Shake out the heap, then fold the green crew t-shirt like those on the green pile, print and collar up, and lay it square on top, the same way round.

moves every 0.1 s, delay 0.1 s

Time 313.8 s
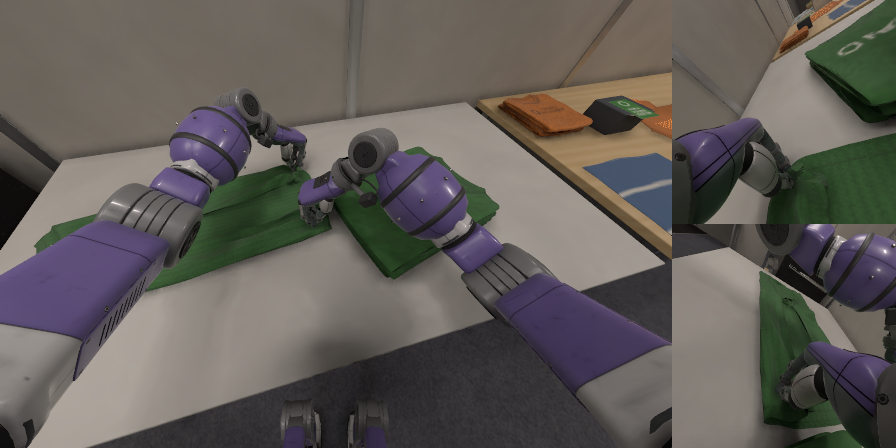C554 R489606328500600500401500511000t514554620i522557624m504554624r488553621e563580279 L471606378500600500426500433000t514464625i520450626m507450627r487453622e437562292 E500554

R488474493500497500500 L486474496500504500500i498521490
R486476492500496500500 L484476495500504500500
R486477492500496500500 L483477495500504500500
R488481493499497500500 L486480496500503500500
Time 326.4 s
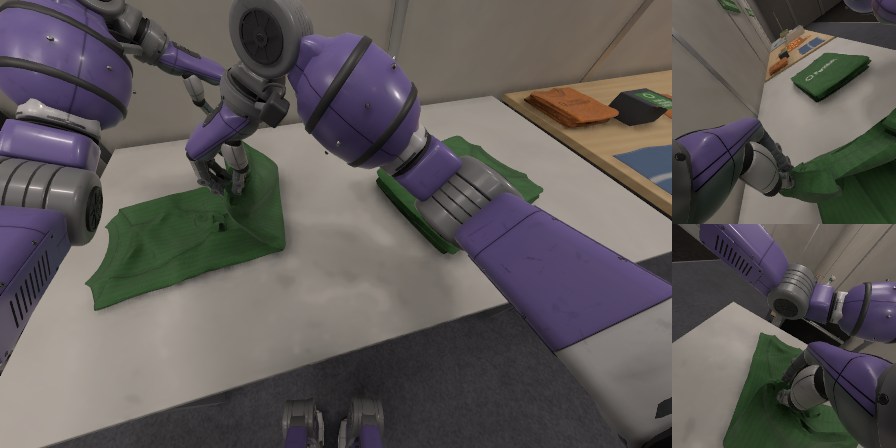C554 R459567315500600500400500492001t515549622i520566624m504564625r487562622e542556296 L440565365500600500413500450000t515465625i522450625m507450627r487453622e416549290 E500554

B485538500
B485537500
B485536500
B486534499
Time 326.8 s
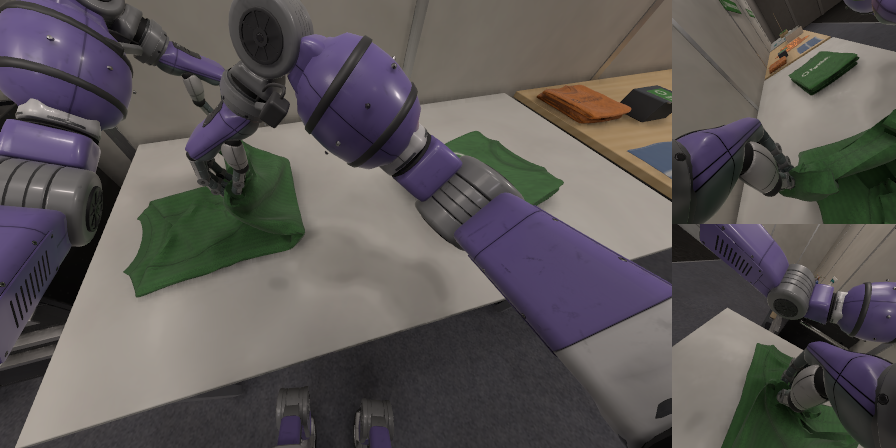C554 R459567315500600500400500492001t515549622i520566624m504564625r487562622e540556295 L440565365500600500413500450000t515465625i522450625m507450627r487453622e414549289 E500554

B487533500
B488530500
B489527500
B490524499
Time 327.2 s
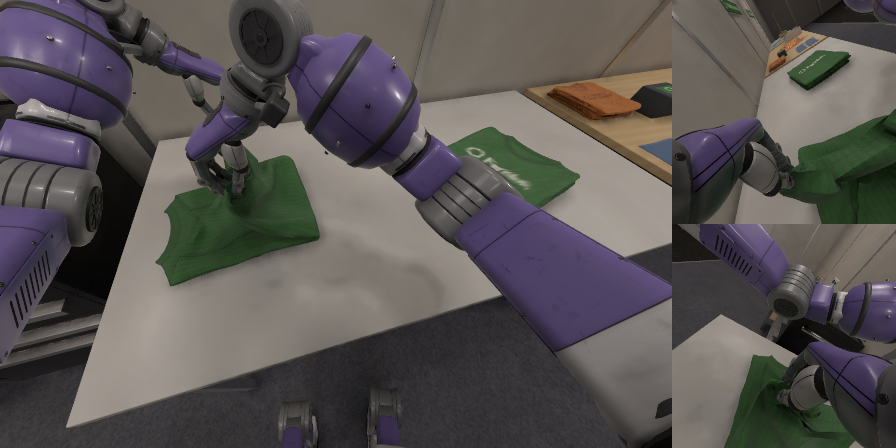C554 R459568315500600500400500492001t515549622i520566624m504564625r487562622e542556296 L440565365500600500413500450000t515465625i522450625m507450627r487453622e416549290 E500554

B491521499
B493517500
B495512500
B497508500
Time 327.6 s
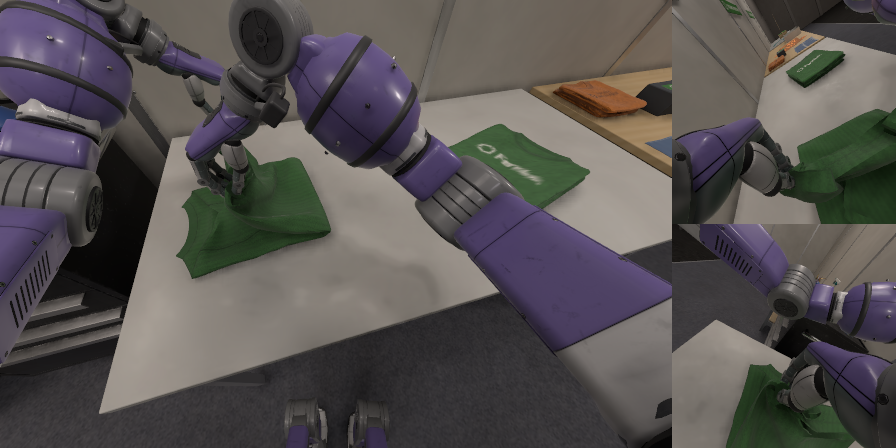C554 R459568315500600500400500492001t515549622i520566624m504564625r487562622e542556296 L440565365500600500413500450000t515465625i522450625m507450627r487453622e416549290 E500554

B498504500
hold
hold
hold
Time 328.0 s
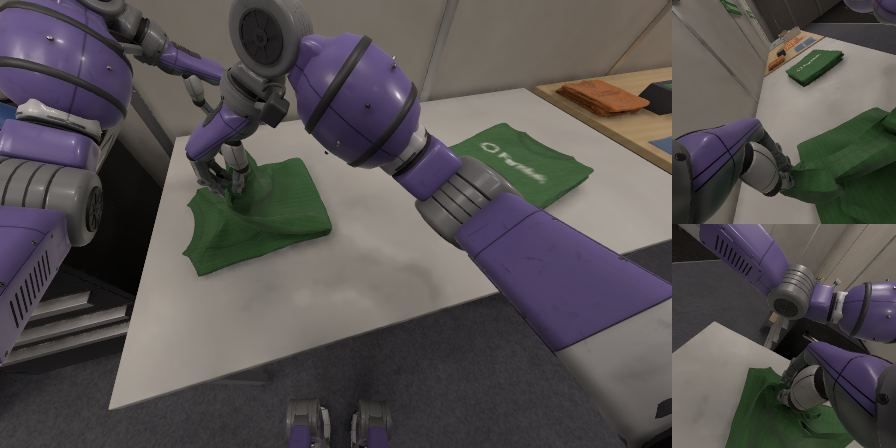C554 R459568315500600500400500492001t515549622i520566624m504564625r487562622e542556296 L440565365500600500413500450000t515465625i522450625m507450627r487453622e416549290 E500554

hold
hold
hold
R495505498500499500500 L494505498
R489511496e497499500 L488511495500501500500
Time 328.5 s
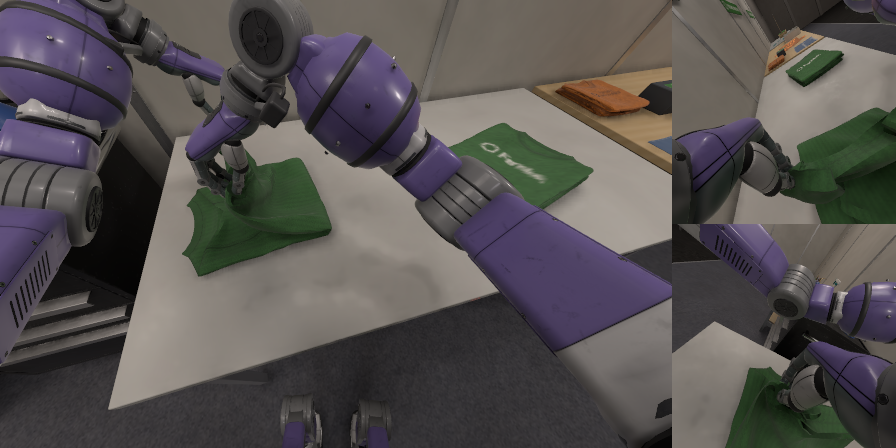C554 R459567315500600500400500492001t515549622i520566624m504564625r487562622e542556296 L440565365500600500413500450000t515465625i522450625m507450627r487453622e416549290 E500554

R484517494500498500500e497498501 L482518493
R481520493500497500500e496497501 L478522492500502500500
R480523492500497500500e495495501 L477524491500502500500
R480523492501497500500e495492502 L477524491500502500500
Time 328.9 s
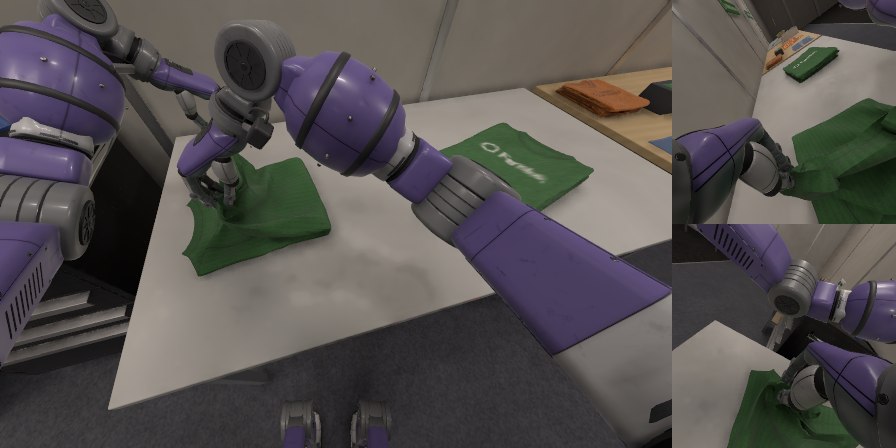C554 R452575312500600499401500488001t515549622i520566624m504564625r487562622e539554296 L431573361500600500412500452000t515465625i522450625m507450627r487453622e411553285 E500554

R480524492500497501500e494492502 L478525491500502500500
R481524492500497501500e493492502 L479526492499502500500
R482525493500497500500e491491501 L479526492
R482525493500497500500e488490501 L480527492500501500500
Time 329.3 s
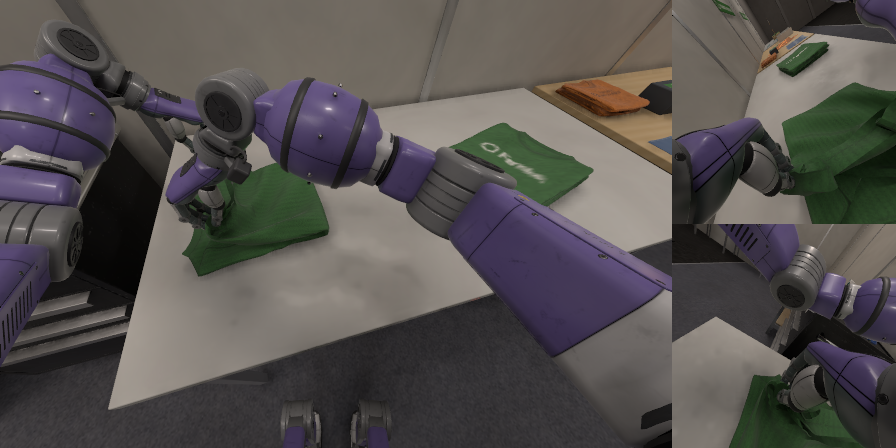C554 R443586308500600500401500484001t515549622i520566624m504564625r487562622e536551297 L422584358500600500411500454000t515465625i522450625m507450627r487453622e407557280 E500554

R482525493500497501500e488492500 L480528492500502500500
R483525493500498501500e487494499 L481528492
R484526493500498500500e485498497 L482528493500501500500
R484525493500498500500e483505494 L483528493500501500500
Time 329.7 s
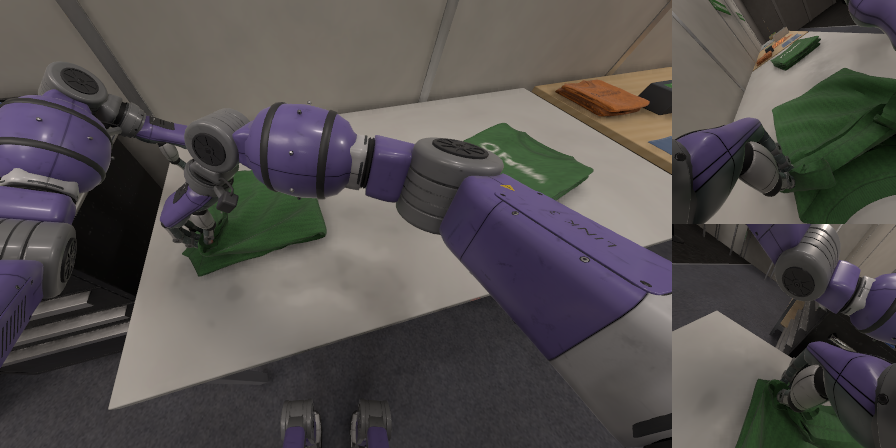C554 R437596306500600500402500480001t515549622i520566624m504564625r487562622e531548297 L415595355500600500410500456000t515465625i522450625m507450627r487453622e405560278 E500554

R487521494500498501500e486508494 L486522495
R491515496e491508495 L491516496500501501500
R496508498500499500500 L496508498
hold
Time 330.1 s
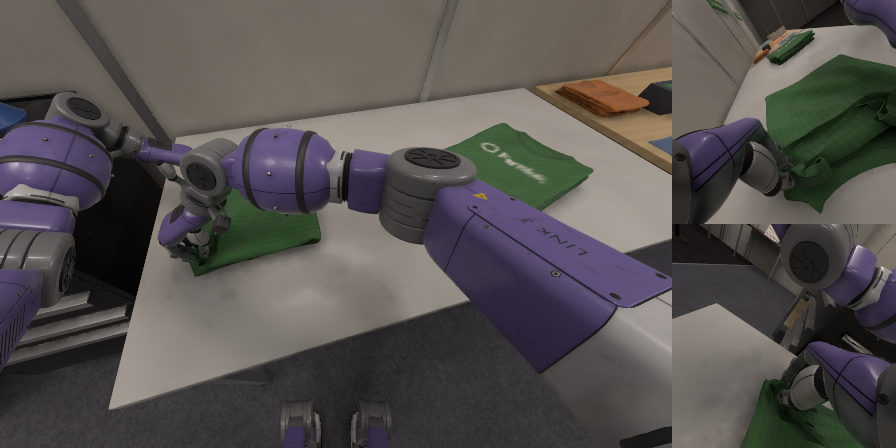C554 R431605303500600499403500477001t515549622i520566624m504564625r487562622e525551294 L409605352500600500410500457000t515465625i522450625m507450627r487453622e404562276 E500554

L499500500
hold
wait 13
Rt504524487i500486496m501491497 Lt504466484i497518491m498512493r500499500
Rt502507495i500493498m501498498r500505500 Lt502481492i498504497m497501496r500492501
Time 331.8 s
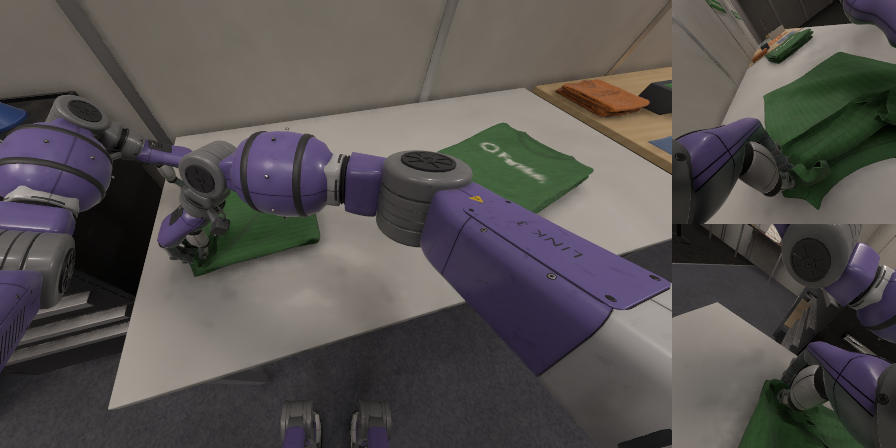C554 R431605303500600500403500477001t515549622i520566624m504564625r487562622e525551294 L409605352500600500410500457000t515465625i522450625m507450627r487453622e404562276 E500554

Rt500482501i501504500m500507500r500510500 Lt501505499i499485501m499485500r500482501
Rt500474502i501510501m500511501r501510500 Lt501518500i500479501m500476500r499475500
Rt500469502i501511501m500511501r500509500 Lt501522501i500481500m501479500r500481499
Rt500482501m500505501 Lt500515500i500486499r501489499
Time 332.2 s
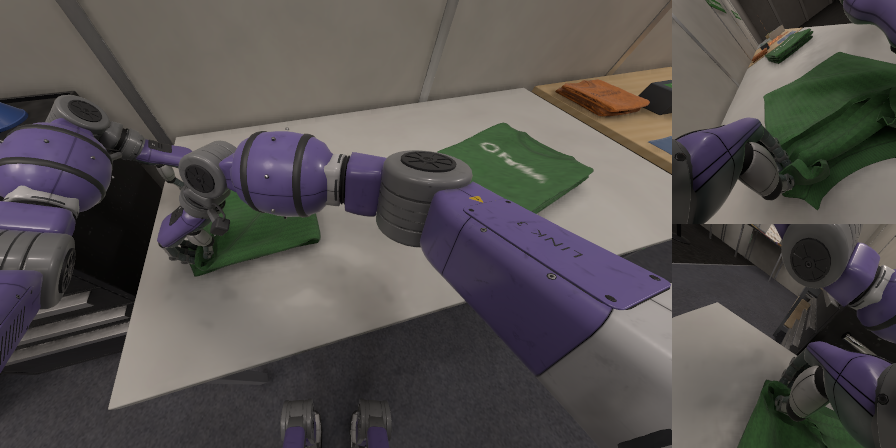C554 R431605303500600500403500477020t515535623i521569625m504570625r487570622e525551294 L409605352500600500410500457017t515469624i521437626m504436626r487435623e404562276 E500554

Rt500493500i500502500m500501500r500503500 Lt500504500i500494499
hold
Rt500501500i500499500
hold
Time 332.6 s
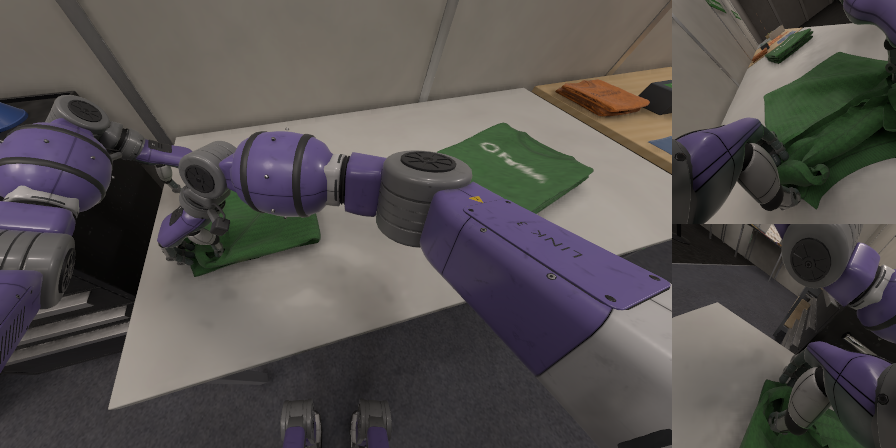C554 R431605303500600500403500477041t515518624i521575625m504575625r488576622e525551294 L409605352500600500410500457042t515482625i521425625m504424626r488424622e404562276 E500554

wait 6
R501496500 L500496501
R501484500 L501484501
R503475501 L503475501500499500500
R507473502 L507473502500498500500
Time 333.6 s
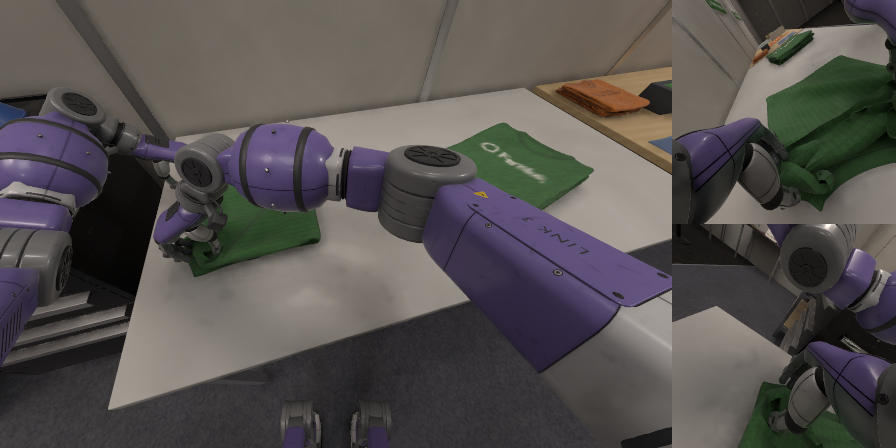C554 R431599304500600500403500477041t515518624i521575625m504575625r488576622e526548295 L409599353500600500410500457042t515482625i521425625m504424626r488424622e404560276 E500554

R513476504 L514477505500497499500
R523483507500501500500 L524482509500497499500
R532489511 L534489512500497500500
R540492514e538495507 L543492515500497500500
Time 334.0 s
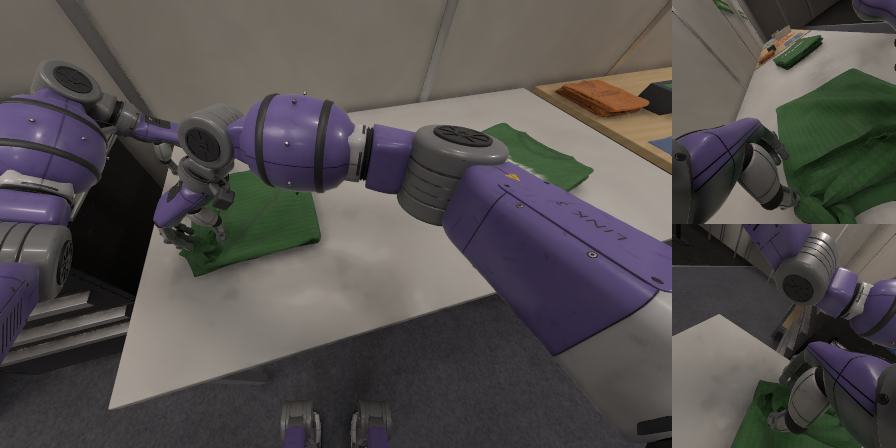C554 R439592306500600500402500478042t515518624i521575625m504575625r488576622e532545298 L417591355500600500411500454042t515482625i521425625m504424626r488424622e405560277 E500554

R544495515e541496505 L548494517500497500500
R544496515e539498502 L549496517500496500500
R541498513500501500500 L547498516500496500500
R538500512 L545500516501496500500
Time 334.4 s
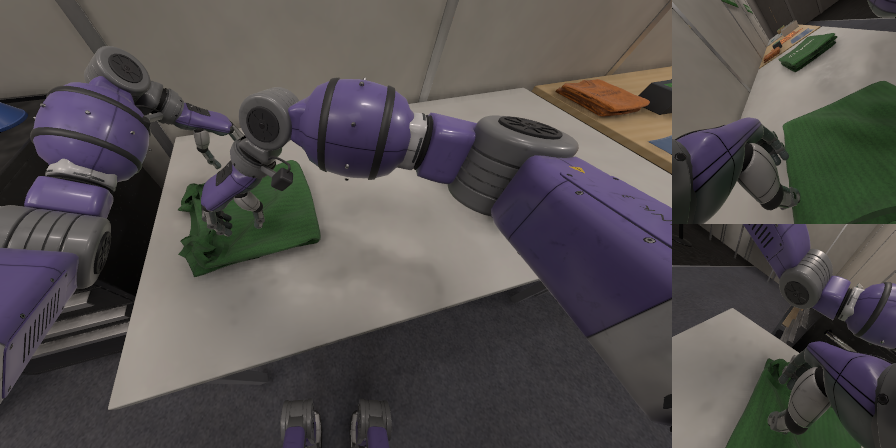C554 R459589313499600501402499479042t515518624i521575625m504575625r488576622e553544299 L439589363500600500414500448042t515482625i521425625m504424626r488424622e415561284 E500554

R534502511 L541502515501496500500
R532503511499501499500 L540502514500496500500
R532504510 L541504514500496500500
R531506510 L541506514500496499500
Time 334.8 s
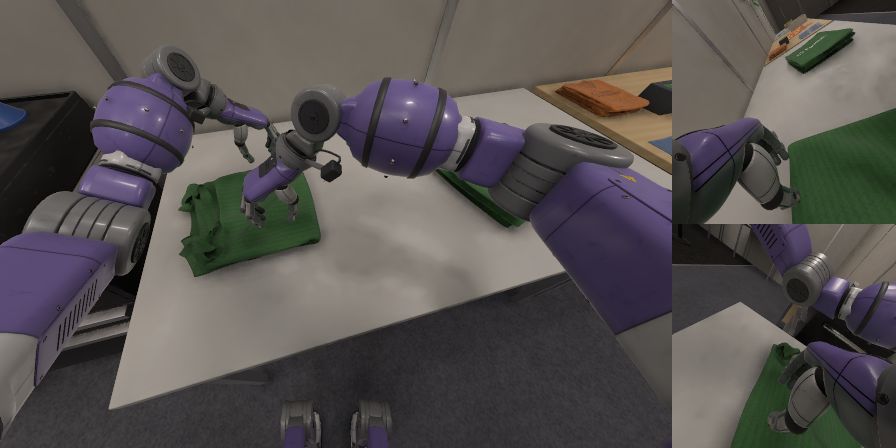C554 R472590317500600500402500480041t515518624i521575625m504575625r488576622e562545298 L455590369500600499417499444042t515482625i521425625m504424626r488424622e423562288 E500554

R527507509e520500495 L537507513501496499500
R520506507 L529506511501497500500
R513504504 L518504507
R506502502 L508502503
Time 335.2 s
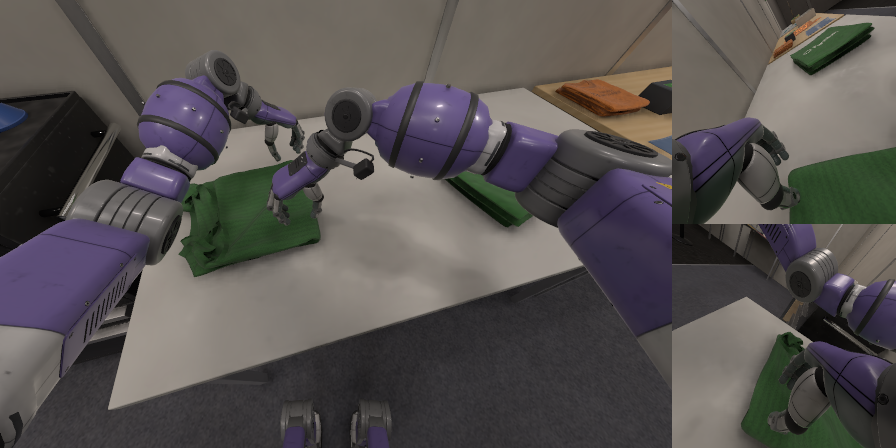C554 R483593320500600500402500480042t515518624i521575625m504575625r488576622e571546295 L470593374500600500420500440042t515482625i521425625m504424626r488424622e434560292 E500554

R502501500500501500500
hold
hold
hold
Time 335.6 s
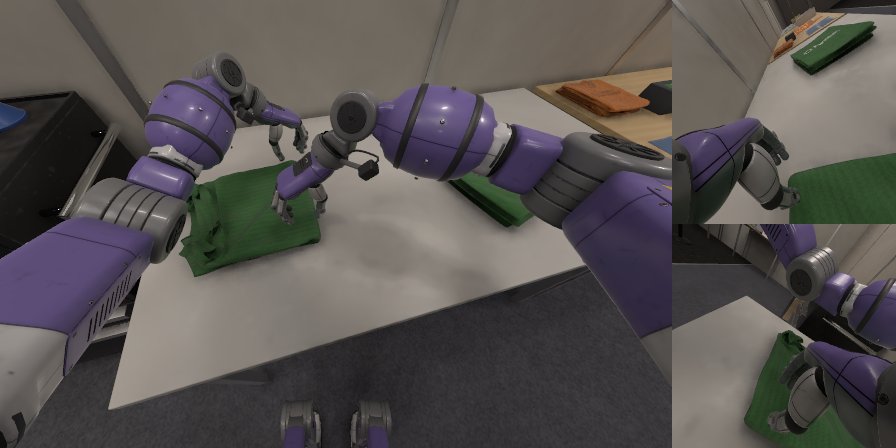C554 R483593320500600500402500481042t515518624i521575625m504575625r488576622e572546295 L470593374500600500420500440042t515482625i521425625m504424626r488424622e434561292 E500554

hold
hold
L499499500
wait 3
R502505501500499501500t500501500r500498500 L502505500500500501500t500497500m500501500r500503500
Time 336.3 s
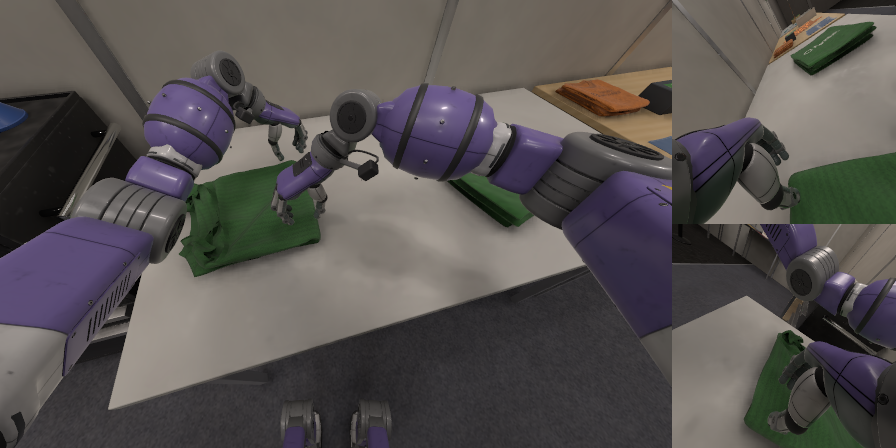C554 R483593320500600500402500481042t515518624i521575625m504575625r488576622e572546295 L470593374500600500420500440042t515482625i521425625m504424626r488424622e434561292 E500554

R505510502499499502500t500505500i499498500m500498500 L503510501499500502500t500492499i500503500m500502499
R507515503499499503500t500502500 L504516502498501503500t500497500i500502500m500503500
R507518503499499504500t500504500i500498500 L504518502499501504500t500496500i500502500m500502500
R506520502499499504500t500499500 L504520501499501504500t500491498i500505499m500503499
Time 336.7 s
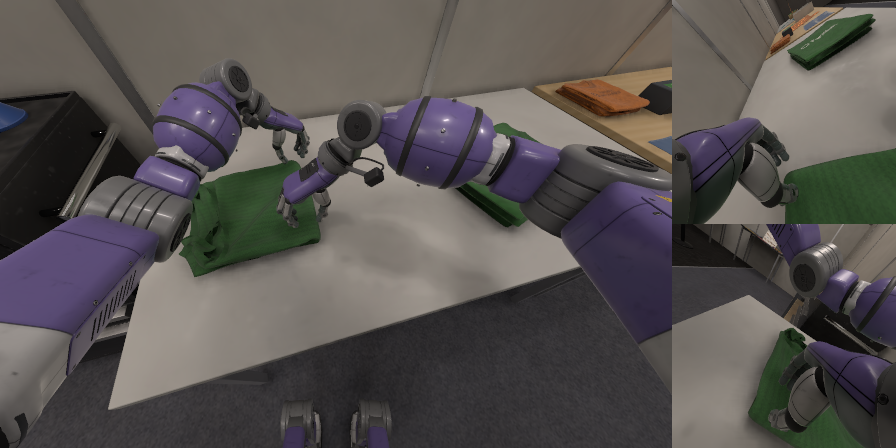C554 R485599321496600498402495479036t515522624i521573625m504573625r488574622e574551293 L471599375496600499420496441035t515477624i521427625m504427625r488427622e437561293 E500554

R504521502499499503500 L502521500499500504500t500501500i500501500m500501500
R502522501499499503500 L501521500499500503500
R500521500499499503500 L501522500
R500517500 L500517500500500502500
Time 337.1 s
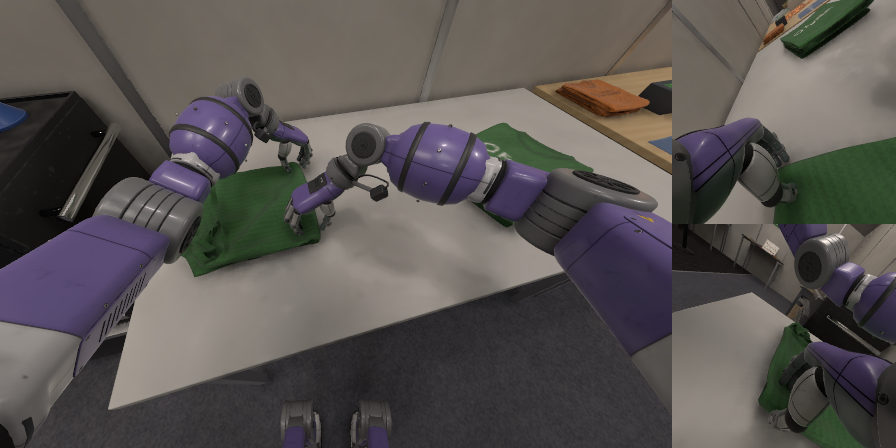C554 R486607321491600497403491478037t515521624i521573625m504573625r488574622e574556291 L472607375492600497420492441033t515476624i521428625m504428625r488427622e439561293 E500554

R500512500500499501500 L500512500500500502500
R501507500i500501500 L500507500
Lt500502500
hold
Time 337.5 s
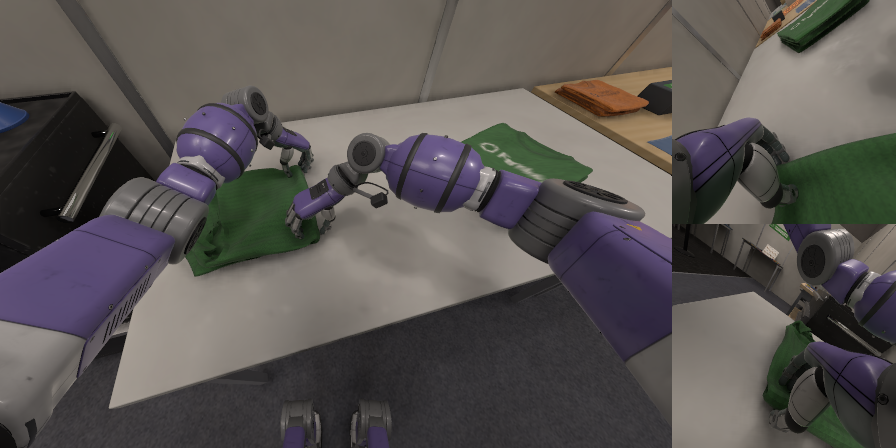C554 R486610322489599497403489477037t515521624i521573625m504573625r488574622e574559291 L472610375490599497420490441034t515477624i521428625m504428625r488427622e441562293 E500554

Ri500501501m500501501
hold
Rt500502500i500499501m500498501r500497500 Lt500499501i500503500m500503500r500503500
Rt500505500i500496500m500496500r500495500 Lt500497501i500505500m500505500r500505500
Ri500495500m500495500r500495500 Lt500496500i500505500m500505500r500505500
Rt500504500i500495500m500495500r500495500 Lt500495500i500505500m500505500r500505500
